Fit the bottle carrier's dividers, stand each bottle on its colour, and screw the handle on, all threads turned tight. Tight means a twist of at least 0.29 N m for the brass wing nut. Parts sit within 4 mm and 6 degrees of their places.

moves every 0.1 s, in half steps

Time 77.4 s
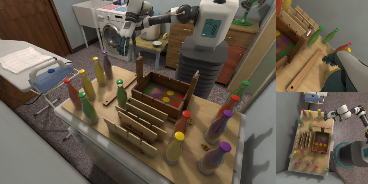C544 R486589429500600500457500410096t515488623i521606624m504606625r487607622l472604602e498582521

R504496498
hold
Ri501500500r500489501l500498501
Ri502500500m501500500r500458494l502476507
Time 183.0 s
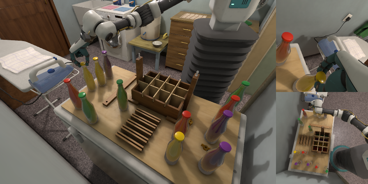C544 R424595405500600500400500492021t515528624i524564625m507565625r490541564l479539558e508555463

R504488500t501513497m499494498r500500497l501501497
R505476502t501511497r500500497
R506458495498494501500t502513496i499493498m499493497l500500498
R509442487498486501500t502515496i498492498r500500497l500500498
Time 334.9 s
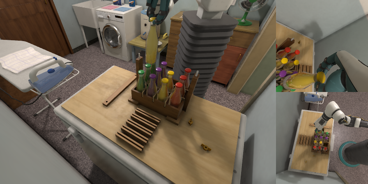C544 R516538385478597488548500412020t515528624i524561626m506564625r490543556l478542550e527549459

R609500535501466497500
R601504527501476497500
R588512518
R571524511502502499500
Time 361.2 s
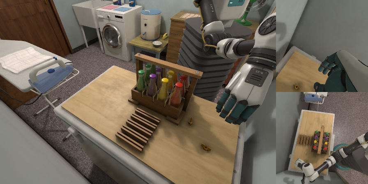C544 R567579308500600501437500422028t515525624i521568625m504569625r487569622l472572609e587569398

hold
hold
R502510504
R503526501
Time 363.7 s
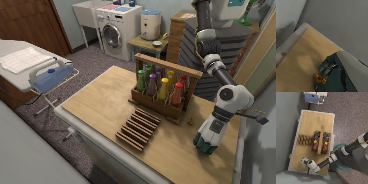C544 R565635309501600500437500422028t515525624i521568625m504569625r487569622l472571609e584582409

R502510504
R501504502t500505500i500494500m500495500r500494500l500495500
Rt500505500i500494500m500495500r500494500l500495500
Ri500494500m500495500r500494500l500495500
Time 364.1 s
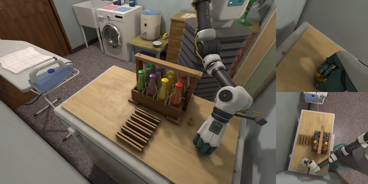C544 R565636309501600500437500422016t515531625i521562626m504562625r487562622l472565609e584581409

Rt500505500i500494500m500495500r500494500l500495500
Rt499500500m500495500r500494500l500495500
Rt500504499i500497499m500499500l500494500
Rt501510497i500495498m500499499
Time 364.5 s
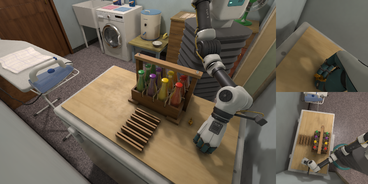C544 R565636309501600500437500422013t515531625i521559626m504559626r487555622l472558609e584581409

Rt502517495i500494497m500498498
Ri500493497
Rt501515495i499492497m500495498r500498500l500499500
Ri499491497
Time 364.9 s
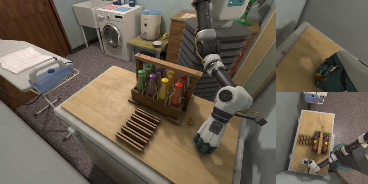C544 R565636309501600500437500422010t516534624i521559625m504561625r487554622l472556609e584581409

Rm500494498
R502490504r500498499
R502476504
R500456500500494500500t500511497i500492498m501495498
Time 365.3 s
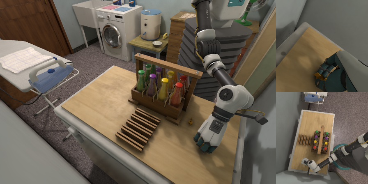C544 R565634309501600500437500422010t516534624i521559625m504560625r487553622l472556609e584582409

R497436499500486500500t500509497i500493498m501496498
R494428496500476500500
R491430495502466499500
R489436494504462500500i499494498
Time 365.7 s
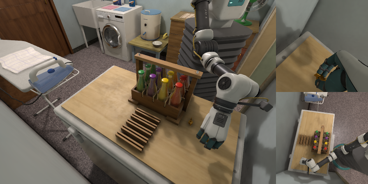C544 R564621308501600501453501412011t515533624i521558625m504560625r487553622l472556609e581582409

R487440495504460500500
R488442497503460501500
R487444500502458499500
R484442503502458499500
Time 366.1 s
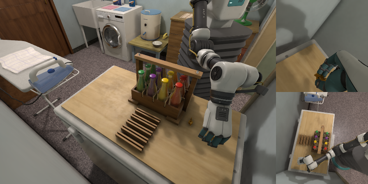C544 R561610307500600503480503402011t515533624i521558625m504560625r487553622l472556609e575580407

R481444507502460499500
R478444510501460502500
R476444516500460500500
R474444519500460500500
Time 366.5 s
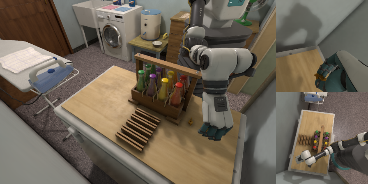C544 R556600310498600504509504400011t515533624i521558625m504560625r487553622l472556609e566577406

R471444523500458500500
R470446525502460499500t500513496i500493498
R468444526502460499500t500512497i500494498
R466442527499460498500t500513496i499493498
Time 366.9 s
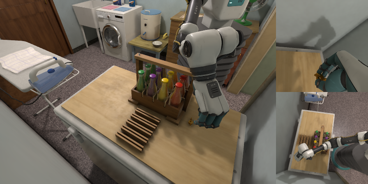C544 R549589314497600503537504407011t515534624i521558626m504560625r487553622l472556609e554572405

R463442529499460498500t500511497i499494498
R457440531499460498500t500513496i499493497
R454436533498460496500t501514495i500492497m500495498
R452438534497462495500t501515495
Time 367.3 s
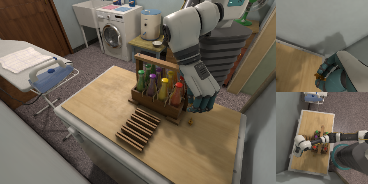C544 R541579319498600502559503420010t515534624i521558625m504560625r487553622l472556609e541565406

R451440532497464495500t500513496
R462452527498470496500t500511497i499493498
R479468516499480498500t500510497i499494498m500496498
R491484509499490498500m500496499
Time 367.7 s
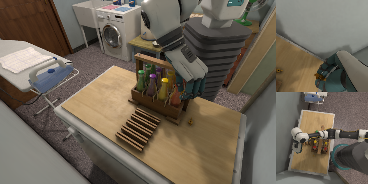C544 R533570324500600500575500434010t515534624i521558625m504560625r487553622l472556609e533556406

R500492504500496500500
hold
hold
hold
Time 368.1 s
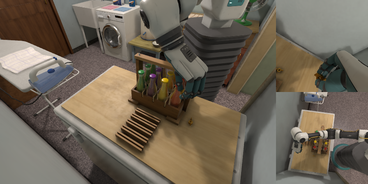C544 R532569324500600500576500435011t515534624i521558625m504560626r487553622l472556609e533556405

B498502500
B491508500
B480517499
B470526499
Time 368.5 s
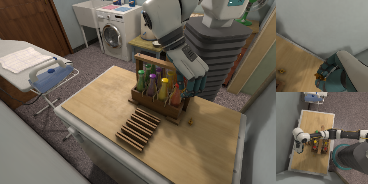C544 R535570329501600501576500435011t515534624i521558625m504560626r487553622l472556609e536556410

B464531499
B459535499
B458536498
B459536498
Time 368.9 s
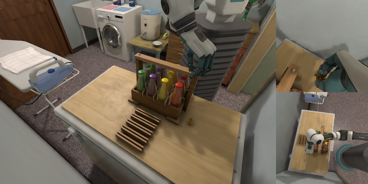C544 R549569351500600500576500435011t515534624i521558625m504560626r487553622l472556609e547556429

B464531499
B472524499
B481516499
B491508499
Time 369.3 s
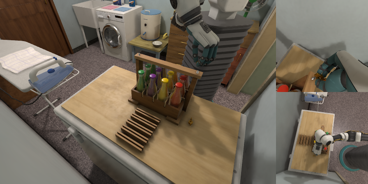C544 R556568364500600500576500435011t515534624i521558625m504560626r487553622l472556609e557556443

hold
hold
hold
hold
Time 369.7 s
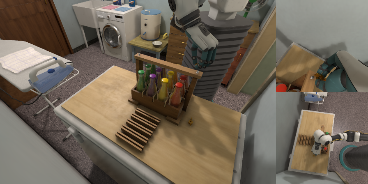C544 R555570361500600501576500435011t515534624i521558625m504560626r487553622l472556609e557556443

hold
hold
hold
hold
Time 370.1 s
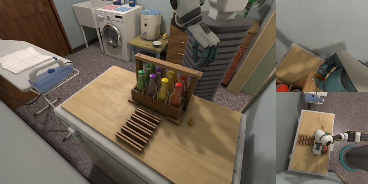C544 R556569363500600500576500435011t515534624i521558625m504560626r487553622l472556609e557556444

hold
Rt499510497m501496498
R502492504
R498484505496498500500
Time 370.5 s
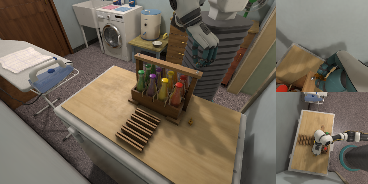C544 R556569362500600500576500435011t515533624i521558625m504560625r487553622l472556609e557556443

R498480505495498498500
R507488501500500500500
R516502497
R514514498503500501500
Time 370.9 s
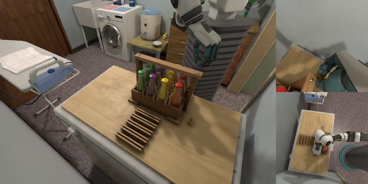C544 R557568362500600499576499435011t515533624i521558625m505560625r487553622l472556609e558555443

R507518501
R502510504
hold
hold
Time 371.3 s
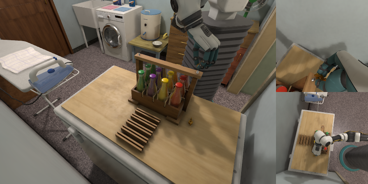C544 R557570362500600500576500435011t515533624i521558625m505560625r487553622l472556609e558556443

hold
R506508504
R507520506503500501500
R507524506
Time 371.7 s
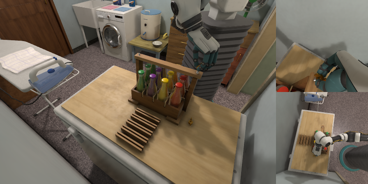C544 R557573362500600501576501435011t515533624i521558625m505560625r487553622l472556609e558558444

R504520503
R502516504
R502514504
Rt500512496
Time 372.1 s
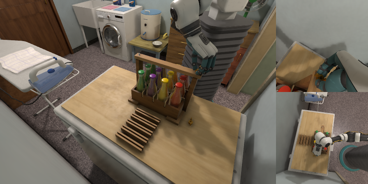C544 R557577362500600501576501435011t515533624i521558625m505560625r487553622l472556609e558560445

hold
Rt501513496m500495498
Rt501514496i499493498
Rt501515495
R504498503500502500500
R504498503500506500500
R503498501500514500500
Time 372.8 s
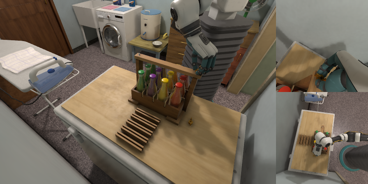C544 R558577362500600501575501434010t515533624i520558625m504560625r487553622l472556609e558560445

R503498501500522500500
R503498501500530500500
R503498501500536500500
R503498501500538500500
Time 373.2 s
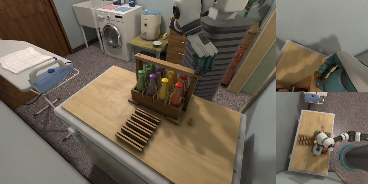C544 R558577362500600501561501421010t515533624i520558625m504560625r487553622l472556609e557563449

R503498501500540500500
R504498500500540500500
R504498500500538500500
R503498501500538500500
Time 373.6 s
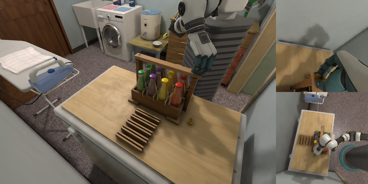C544 R558577362501600501540501408010t515533624i520558625m504560625r487553622l472556609e557567452

R503496501500538500500
R502498499501538502500
R503498501501534502500
R503496501500526500500
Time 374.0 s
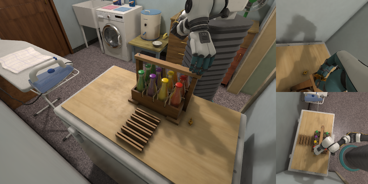C544 R558577362501600501511501401010t515533624i520558625m504560625r487553622l472556609e561571452

R503496501500518500500
R503496501500510500500t501508498i500497499m500497499
Rt501500500i500501500m500499500r500499500
R503494501t500498500i500502500m500502500r500502500l500502500
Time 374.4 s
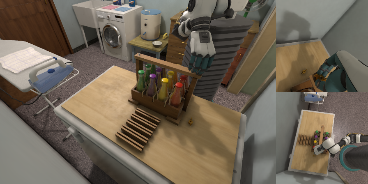C544 R558577361501600501503501400012t515532624i521558626m504560625r487553622l472556609e563572452

Rt500496500i500504500m500504500r500505500l500505500
Rt500491500i500513500m500511500r499518501l499514500
Rt501486500i500515500m500513500r500520500l500515501
Rt500491500i500511500m500510500l500512500
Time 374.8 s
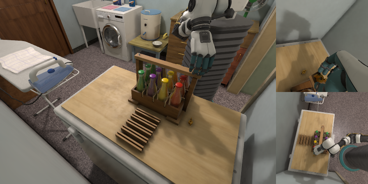C544 R558577361501600501503501400030t515524625i521569626m504569625r486568623l471567609e563571452

Rt500496500l501509500
Rr501502500
hold
hold
hold
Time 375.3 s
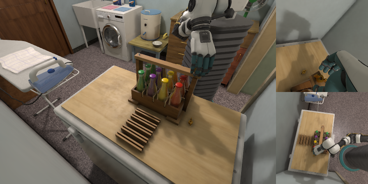C544 R558577361501600501503501400039t515520625i521574626m504574625r488575622l472576610e563571452

R502496499499502503500
R501494497
R502494495498500501500
R504494494498500501500
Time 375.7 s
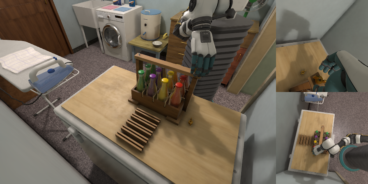C544 R558577360500600500502500400039t515520625i521574626m504574625r488575622l472576610e564571451

R513496490498504501500
R522496485500510500500
R522496476500512500500
R513496472500512500500
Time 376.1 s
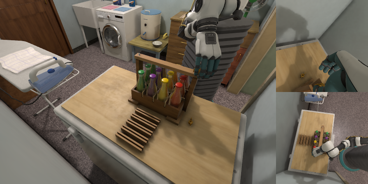C544 R561577356500600500496500400041t514518625i521574626m504574625r488575622l472576610e570572447

R501496469498512501500
R488496470498514501500
R478496477498514501500t502505499
R469496486500514500500t501506499
